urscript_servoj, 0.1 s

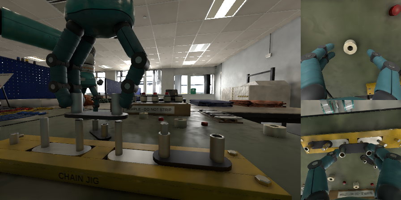R joints 141 34 -79 110 114 -83 24, 331 73 100, 0 1 -100, 16 99 1, 66, tips 0 -34 146, 12 48 147, -12 49 147. L joints 120 66 -86 73 -77 89 -80, 618 278 46, 0 1 -100, -38 -92 -1, 81, tips 0 50 146, 12 -48 147, -12 -48 147. Torso joints 371. Base. Camera 185 2 102, 100 3 -5, 3 -100 0
servoj([2.4606, 0.5997, -1.3816, 1.9244, 1.9886, -1.4429, 0.4227]) # right
rq_move(122) # right
set_thumb([0.000, -0.034, 0.146]) # right
set_index([0.012, 0.048, 0.147]) # right
set_middle([-0.012, 0.049, 0.147]) # right
servoj([2.1031, 1.1562, -1.5092, 1.2781, -1.3454, 1.5491, -1.3898]) # left
rq_move(91) # left
set_thumb([0.000, 0.050, 0.146]) # left
set_index([0.012, -0.048, 0.147]) # left
set_middle([-0.012, -0.048, 0.147]) # left
set_torso([0.371])
set_base([0.000, 0.000, 0.0000])

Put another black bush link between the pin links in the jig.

servoj([2.4597, 0.6045, -1.3859, 1.9362, 1.9854, -1.4366, 0.4449]) # right
rq_move(152) # right
set_thumb([0.000, -0.022, 0.144]) # right
set_index([0.012, 0.039, 0.147]) # right
set_middle([-0.012, 0.039, 0.146]) # right
servoj([2.1095, 1.1515, -1.5385, 1.2768, -1.3346, 1.5263, -1.3912]) # left
rq_move(134) # left
set_thumb([0.000, 0.040, 0.146]) # left
set_index([0.012, -0.036, 0.147]) # left
set_middle([-0.012, -0.036, 0.147]) # left
set_base([0.000, 0.000, -0.0001])
